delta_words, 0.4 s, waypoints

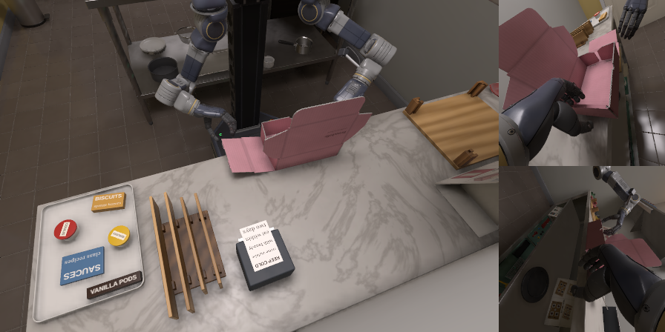R -74 737 625, 36 79 -50, 92 -23 32, 44, tips 15 17 124, 21 76 125, 4 76 125, -12 76 122, -28 78 109. L 307 658 649, -13 99 -8, 65 14 75, 51, tips 15 -14 125, 21 -80 126, 4 -81 127, -13 -81 121, -28 -83 110. Base. Camera 1567, 2 83 55, 100 -3 0

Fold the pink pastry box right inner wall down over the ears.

R down 1 tipaway 0 close 1t500499500i500500500m500501500r500500500l500501500 L left 41 up 16 near 39 tipnear 3 cw 20 tipright 9 open 24t500512500i500488500m500488498r500488500l500490498 B500500500
